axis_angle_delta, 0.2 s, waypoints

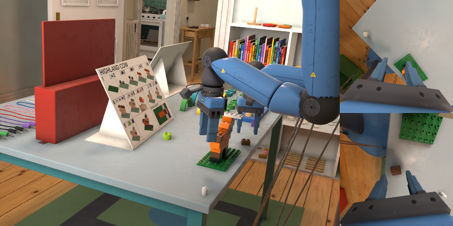R 290 -189 57, 0 0 -100, 92 38 0, 52. L 321 147 128, 0 -1 -100, 69 -72 0, 49. Base. Camera -66 1207 520, 42 -86 -29, -89 -46 7

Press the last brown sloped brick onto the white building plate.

right position: 0.0 0.0 -0.9; rotation: 0.17 0.10 -0.98 0.7
left position: 0.1 3.0 -1.9; rotation: 0.07 -0.02 1.00 7.0
base: 0.0 0.0 0.0
